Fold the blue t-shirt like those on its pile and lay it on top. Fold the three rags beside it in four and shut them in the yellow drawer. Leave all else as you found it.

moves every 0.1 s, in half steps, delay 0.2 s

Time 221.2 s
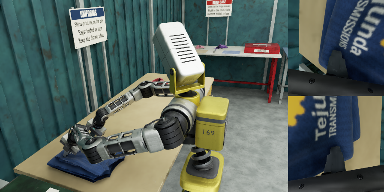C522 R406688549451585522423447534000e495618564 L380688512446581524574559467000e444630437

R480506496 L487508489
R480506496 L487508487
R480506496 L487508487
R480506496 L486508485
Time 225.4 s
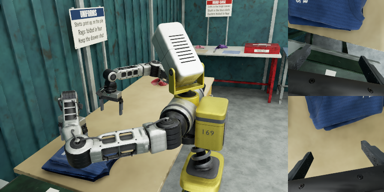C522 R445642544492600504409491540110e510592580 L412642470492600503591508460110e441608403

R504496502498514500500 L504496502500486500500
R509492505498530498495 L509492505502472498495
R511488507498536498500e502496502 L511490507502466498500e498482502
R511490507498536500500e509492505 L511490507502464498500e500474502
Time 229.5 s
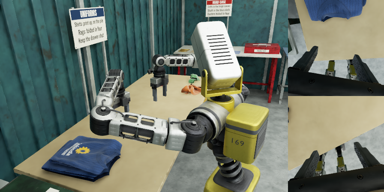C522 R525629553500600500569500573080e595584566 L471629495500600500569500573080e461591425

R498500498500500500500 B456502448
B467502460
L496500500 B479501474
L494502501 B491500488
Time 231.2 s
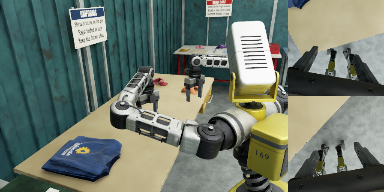C522 R563629546500600500583500556080e636584543 L498629501500600501583499556080e474591436

R502500502 B500500448
B500500441
B500500435
B500500430
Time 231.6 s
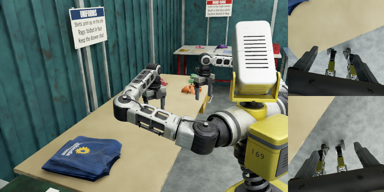C522 R580629550500600500590500544080e653584535 L509629514500600500590499544080e476591455

B500500425
R502500500 L502500502 B500500421
B500500419
B500500419
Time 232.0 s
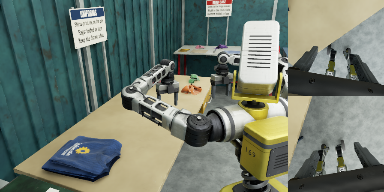C522 R606629550500600500597500524080e675584520 L529629531500600500597500524080e485591481

B500500419
B500500420
B500500422
B500500426
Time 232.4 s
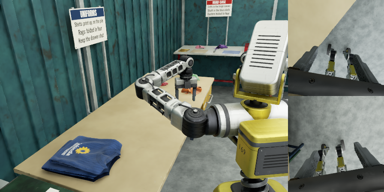C522 R635629544500600500600500499080e694584498 L555629544500600500600500500080e500591506

B500500430
B500500435
R498500500 L498500500 B500500442
B500500449
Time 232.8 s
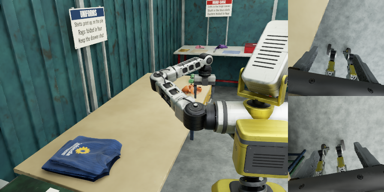C522 R659629532500600500597500477080e706584475 L581629550500600500597500478080e519591524

B500500457
L498500500 B500500465
B500500474
R498500500 B500500484
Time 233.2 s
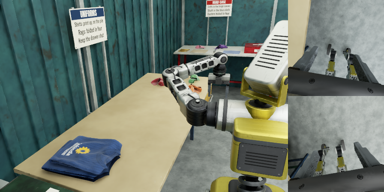C522 R673629521500600500593500463080e711584460 L599629551500600500593500464080e532591534

R498500502 L498500500 B500500493
B502500499
L498500500 B505500501
B509500500
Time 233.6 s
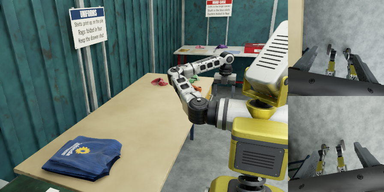C522 R677629518500600500591500459080e712584457 L604629550500600500592500460080e535591536

B513500500
R500500500 B517500500
B521500500
B525500500
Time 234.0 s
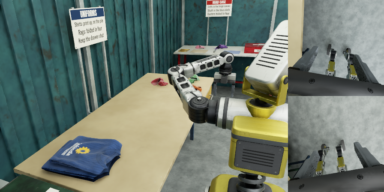C522 R678629522500600500591500460080e714584461 L605629554501600500592500460080e537591540

B529500500
B532500500
B536500500
B539500500
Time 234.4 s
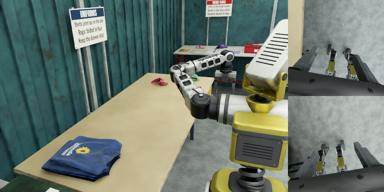C522 R683629533500600500591500460080e719584473 L609629565501600500592500460080e541591552

B542500500
B546500500
B549500500
B552500500
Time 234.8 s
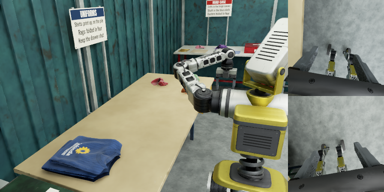C522 R690629549500600500591500460080e726584489 L616629581501600500592500460080e549591568

B555500500
B557500500
B560500500
B562500500
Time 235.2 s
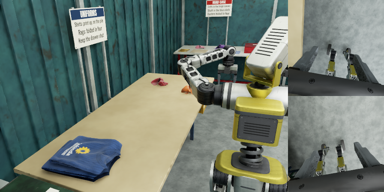C522 R699629570500600500591500460080e735584511 L625629602501600500592500460080e558591590

B565500500
B567500499
B569500499
B570500500
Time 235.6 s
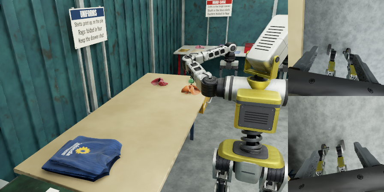C522 R710629595500600500591500460080e746584536 L636629627501600500592500460080e569591616

B571500501
B573500500
B574500500
B575500500
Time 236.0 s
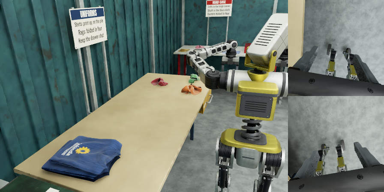C522 R722629623500600500591500460080e759584565 L648629655501600500592500460080e581591644

B576500500
B576500500
B576500500
B577500500
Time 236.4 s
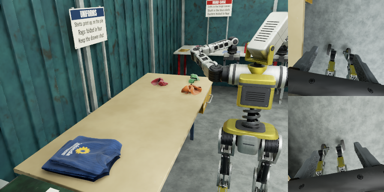C522 R735629653500600500591500460080e772584595 L661629685501600500592500460080e594591674

B577500500
B576500500
B575500500
B575500500
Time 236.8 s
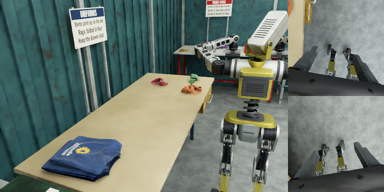C522 R748629684500600500591500460080e785584626 L675629716501600500592500460080e608591705

B574500500
B572500500
B571500500
B570500500
